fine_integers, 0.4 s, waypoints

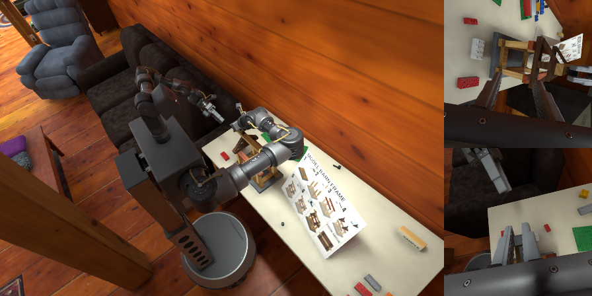R 435 178 1059, -4 71 -70, 100 6 1, 13. L 406 313 1000, 28 -77 -57, -3 -60 80, 49. Base. Camera 36 -739 2105, 19 61 -77, 85 -50 -19
43485,17751,105864,-16963,-18027,-7153,1331,40566,31322,100020,21975,1191,3359,4865,0,0,0

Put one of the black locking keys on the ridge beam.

43498,17672,105619,-17007,-18021,-7129,62,40503,31303,99953,21952,1171,3300,4865,-33,0,2
